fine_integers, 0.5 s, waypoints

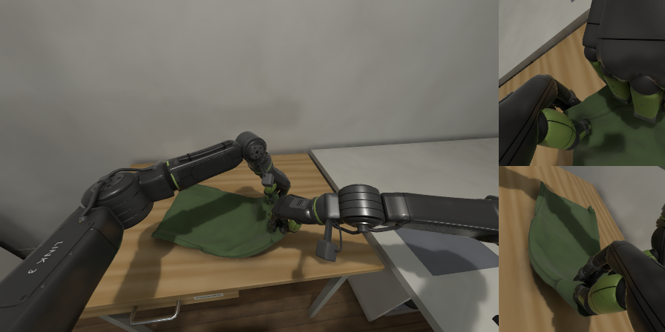R 366 -123 900, 10 10 -99, 66 74 14, 0, tips 17 47 121, 19 60 126, 5 54 124, -13 51 122, -27 53 109. L 480 -127 886, -2 17 -99, -14 98 17, 0, tips 16 -45 122, 19 -60 126, 3 -55 124, -13 -52 122, -28 -54 109. Base. Head -6 38. Camera 108 -13 1325, 79 -8 -61, -11 -99 0
36566,-12272,89982,10947,28779,2012,0,1679,4703,12108,1929,6009,12617,458,5390,12393,-1276,5070,12187,-2747,5252,10933,47971,-12654,88575,2199,-31156,-2635,0,1602,-4511,12152,1863,-6048,12588,345,-5529,12447,-1291,-5211,12167,-2771,-5394,10936,0,0,0,-1074,6554

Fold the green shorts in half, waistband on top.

37492,-7638,94402,10723,29079,1363,0,1881,6634,11072,1976,4033,11849,491,4799,12094,-1275,5057,12182,-2747,5246,10934,49214,-9120,93376,1872,-31333,-1540,0,1830,-6680,11044,1943,-4025,11798,424,-4887,12149,-1291,-5287,12166,-2777,-5387,10936,-4,0,-4,-1073,6554
